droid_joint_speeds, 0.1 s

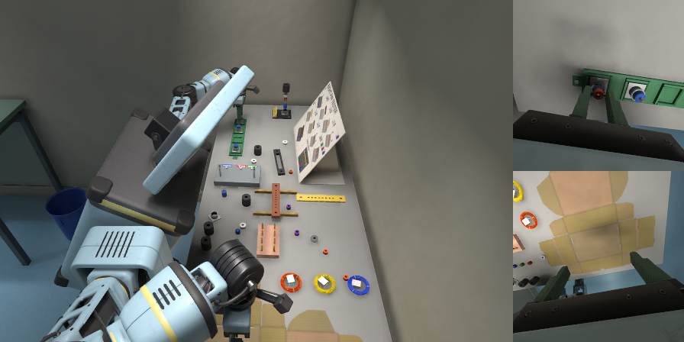R joints 33 116 23 125 126 -94 41, 340 -364 278, 0 0 -100, 0 -100 0, 110. L joints 139 101 -107 57 86 -89 -48, 243 818 54, -1 1 -100, -9 -100 -1, 28. Torso joints 358. Base. Camera 388 -695 983, -3 76 -65, 100 4 0

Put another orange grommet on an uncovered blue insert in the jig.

[0.01, -0.01, 0.00, 0.00, 0.00, -0.01, 0.00, 0.00, -0.01, 0.09, 0.30, 0.29, -0.17, -0.25, 0.09, 0.72, 0.000, 0.000, 0.000, 0.00]
